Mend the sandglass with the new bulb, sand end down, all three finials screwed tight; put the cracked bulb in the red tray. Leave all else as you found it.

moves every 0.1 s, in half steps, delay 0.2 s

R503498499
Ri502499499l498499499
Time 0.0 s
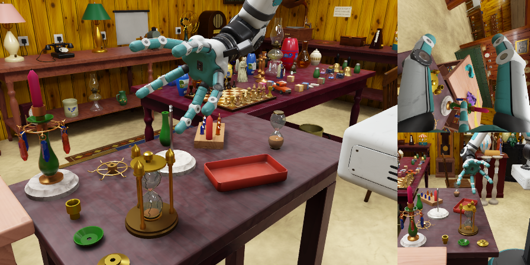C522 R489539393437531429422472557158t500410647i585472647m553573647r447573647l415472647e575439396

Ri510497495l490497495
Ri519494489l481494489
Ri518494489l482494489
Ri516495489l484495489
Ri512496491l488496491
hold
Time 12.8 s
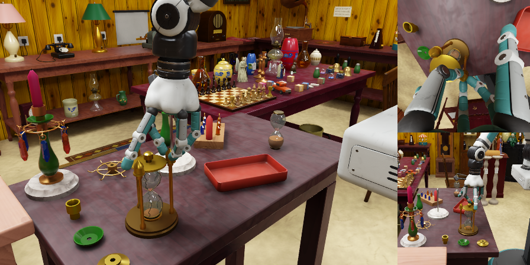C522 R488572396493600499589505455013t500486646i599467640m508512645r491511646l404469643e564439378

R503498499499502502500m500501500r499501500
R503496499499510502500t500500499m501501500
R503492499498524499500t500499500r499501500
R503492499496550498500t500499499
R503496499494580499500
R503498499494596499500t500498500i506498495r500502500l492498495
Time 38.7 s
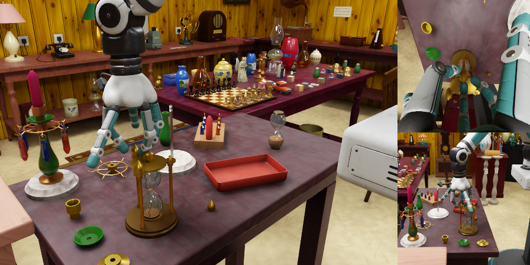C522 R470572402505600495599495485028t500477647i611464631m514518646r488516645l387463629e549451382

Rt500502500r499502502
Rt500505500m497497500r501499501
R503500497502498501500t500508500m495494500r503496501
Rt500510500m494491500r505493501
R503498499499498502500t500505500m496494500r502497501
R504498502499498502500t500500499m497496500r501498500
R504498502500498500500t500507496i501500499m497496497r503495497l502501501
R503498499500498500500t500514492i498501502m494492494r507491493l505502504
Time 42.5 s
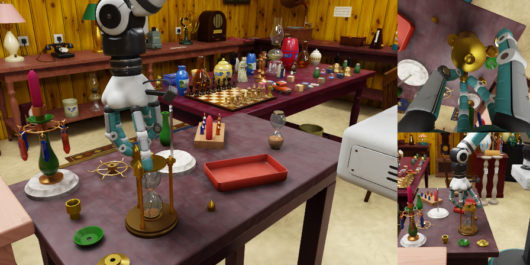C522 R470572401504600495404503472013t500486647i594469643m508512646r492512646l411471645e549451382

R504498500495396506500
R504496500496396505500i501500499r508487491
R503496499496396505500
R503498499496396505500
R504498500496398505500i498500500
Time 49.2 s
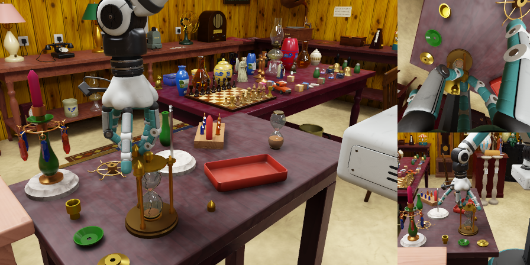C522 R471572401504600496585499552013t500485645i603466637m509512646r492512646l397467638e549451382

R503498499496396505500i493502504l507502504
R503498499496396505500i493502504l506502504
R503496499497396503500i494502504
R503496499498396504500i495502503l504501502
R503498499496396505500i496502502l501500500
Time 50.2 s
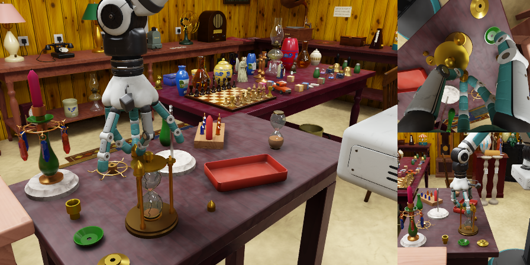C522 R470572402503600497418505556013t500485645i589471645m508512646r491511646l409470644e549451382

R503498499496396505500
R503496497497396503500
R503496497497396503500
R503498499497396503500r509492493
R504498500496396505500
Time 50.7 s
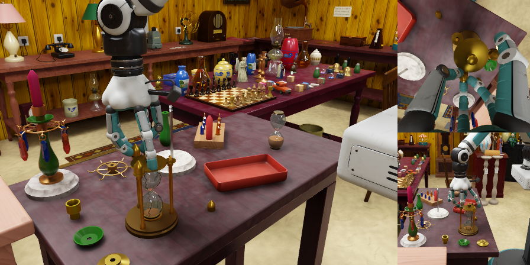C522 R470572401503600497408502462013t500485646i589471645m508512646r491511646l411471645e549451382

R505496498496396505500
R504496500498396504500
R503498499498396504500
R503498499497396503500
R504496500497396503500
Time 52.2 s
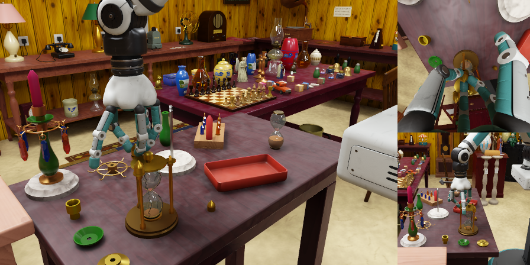C522 R470572401503600497591496458013t500485645i589471645m509512646r492512646l411471645e550450382

Rt500499500m500501500r500501500
R503496499500504500500
R503494499501514498500m500501500r500501500
R503492499501530498500t500500499m500501499r499501499
R504492500503560499500t500499499m501501499
R504494500503588497500r499501500
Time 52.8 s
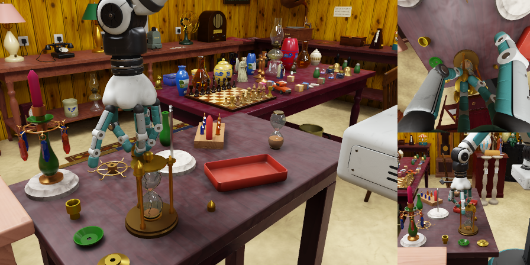C522 R470571401504600497587495451017t500483646i589471645m510513647r492513646l411471645e550450382

R503496499503598497500
R502498501503600497500
R502498501503600499500t500500501i511496494m500501501r499501501l489497494
R503498499503602499500t500499501i516494491l484495491
R503498499503602497500i515495490m500501501
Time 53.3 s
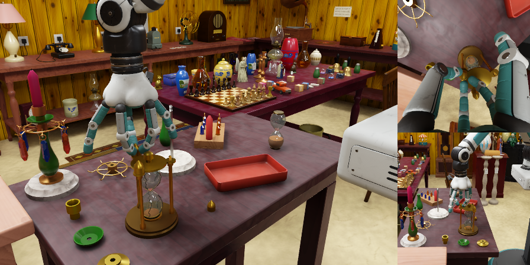C522 R471571401503600497520496402019t500482645i589471645m511514646r490514646l411471645e550450382

R503498499503600497500i512496491r499501500l488496492
R503498499503600497500i509497492l490497492
R504498500503602499500
R504498500503602499500i504499496l496499496
R502496501503600499500l497499497
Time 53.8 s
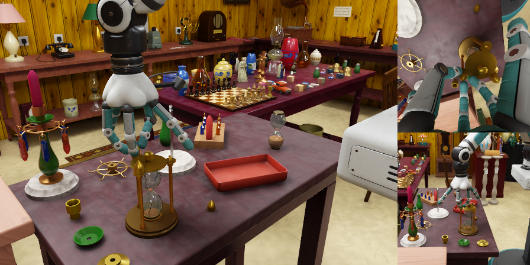C522 R471571401503600498431500428022t500481646i609465632m511515647r489515646l390464632e550450381

R502496501503600499500
R503498499503600499500i500500501
R503498499503600499500l496499496
R503498499503602499500i501500500
R503498499503602499500
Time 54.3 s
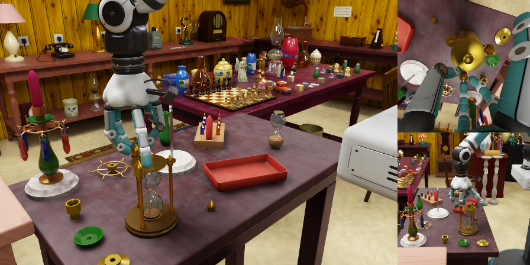C522 R471571401502600498401502516022t500481646i613464629m511515647r489516646l390464632e551449381

R503496499503600499500
R502496501502600501500
R502498501502600501500
R504498500500602500500
R504498500500602500500
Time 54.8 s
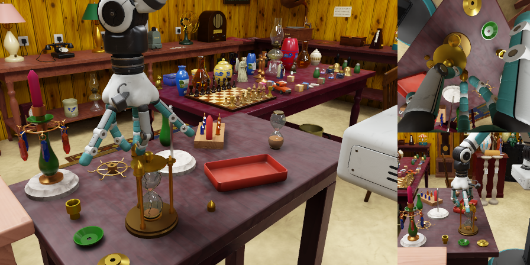C522 R470571401501600499457501590022t500481646i613464629m511515647r489516646l389464631e551449381

R504498500502600501500
R503498499502600501500
R503498499502602501500
R503498499500602500500
R503498499500600500500
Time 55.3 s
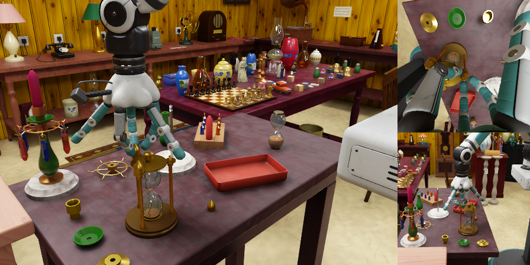C522 R471571401500600499550500586022t500481646i613464629m511515647r489516646l389464631e551449381

R503498499502600501500
R503498499502600501500
R503500499500584500500
R504504500500556500500
R504504502500530500500
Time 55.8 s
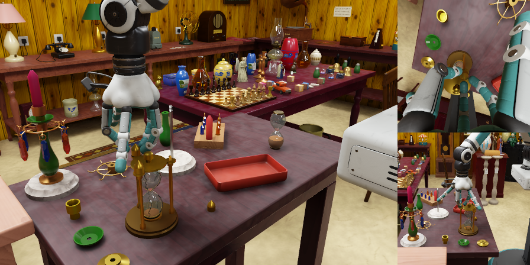C522 R471571401500600500600500510022t500481646i613464629m511515647r489516646l389464631e551449381

R503502499
Rr497500501
hold
Rm500499500l498499498
Rt500503500m498496500r499497501
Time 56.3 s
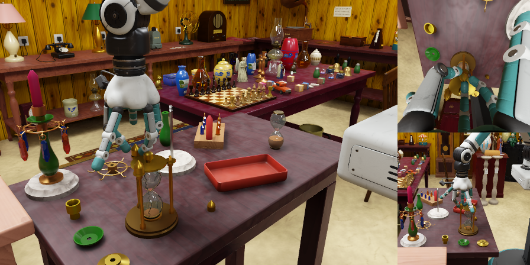C522 R471571401500600500599500490021t500481646i613464629m511515647r491515646l389464631e551449381

Rt500504501m497496500r500496501
R503502499502498501500m496496500
R503500499502496501500t500499500m499499499
Rt500505497i499500501m497495497r502496498l499500499
Rt500511494i496501504m494491494r505493495l502501502
R503500499499478502500t500514492i493502506m492489493r507490493l506502505
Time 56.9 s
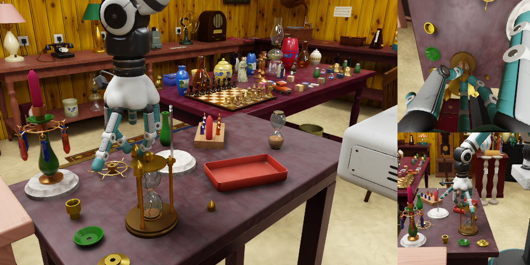C522 R471572401500600500600500491015t500483647i613464629m509513647r492512647l389464631e551449381

R503500499500446500500i493502506l507502506
R503498499500420500500t500511493i494502505m493491493r505492494l507502506
R503498499500406500500t500512493i494502505m493490493r506491494l506502505
R503498499500400500500i494502505
R503498499500396500500i495501504
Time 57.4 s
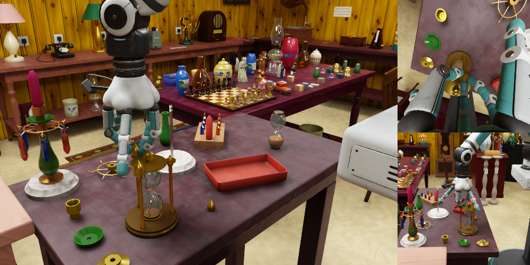C522 R471572401500600500590500544013t500485646i604466637m509512646r492512646l397467638e551449381

R503498499500396500500
R503498499500396500500
R503498499500396500500
R503498499498396499500
R503498497498396499500
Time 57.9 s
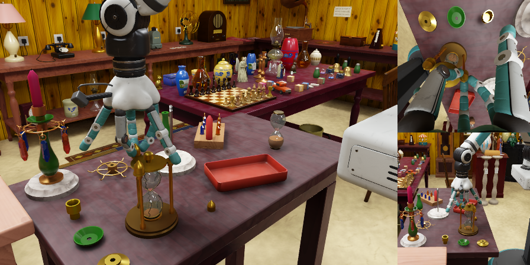C522 R471572401500600501512499599013t500485646i598468641m508512646r492512646l401468641e551449381

R503498497500396500500
R503498497500396500500
R503498497500396500500m494489493r508491493
R503498499498396499500
R503498497498396499500
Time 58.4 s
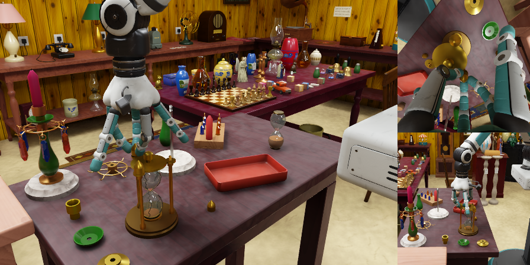C522 R471572401500600501423500564013t500486646i598468641m508512646r492512646l401468641e551449381

R503498497500396500500
R503498497500396500500
R503498497500396500500
R503498497500396500500
R503498497500396500500
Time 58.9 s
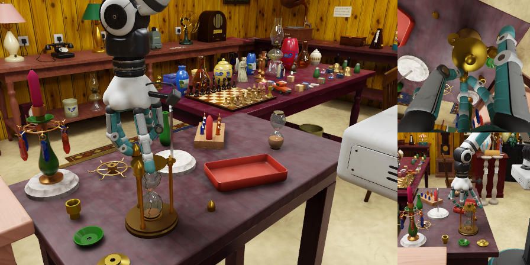C522 R470572401500600500405500470013t500485646i598468641m508512646r492512646l401468641e551449381

R505498498500402500500
R504498500500410500500
R503498499500438500500
R503498497500474500500
hold
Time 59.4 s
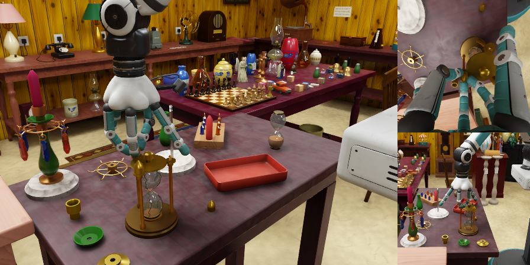C522 R470572401500600500459500409013t500485646i598468641m508512646r492512645l401468641e551449381

hold
R504494500t499512493m495490494
R504492500
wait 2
R504496500
R504498500500496500500
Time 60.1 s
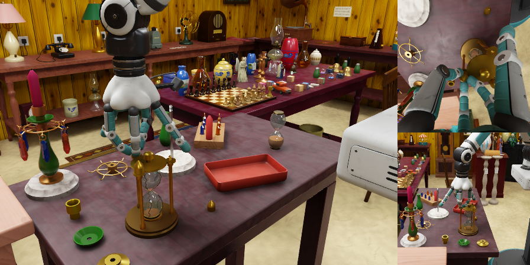C522 R470572401500600500461500408013t500485646i598468641m508512646r492512645l401468641e551449381

R504498500500462500500
R503498499500426500500
R504498500500406500500
R504498500500398500500
R504498500500396500500
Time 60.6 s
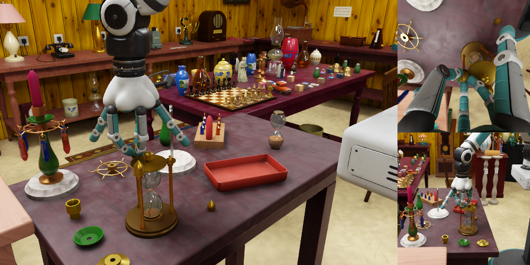C522 R470572401500600500508500400013t500485646i598468641m508512646r493512645l401468641e551449381

R503498499500396500500
R503498499500398500500
R503498499500402500500
R503498499500436500500
R503498499500476500500
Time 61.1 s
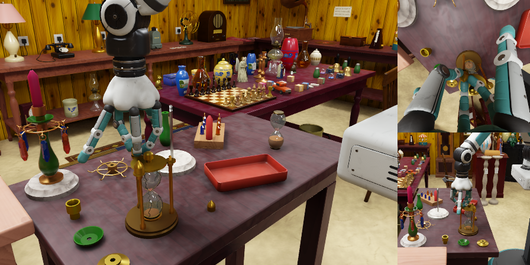C522 R471572401500600500587500451013t500485646i598468641m509511646r493512645l401468641e551449381

Rt499511494m494491495r506492495
Rt499508495m496493496r504494496l500499500
Rt499508495
R504494502t499508495
R504492502t499509496m495493496
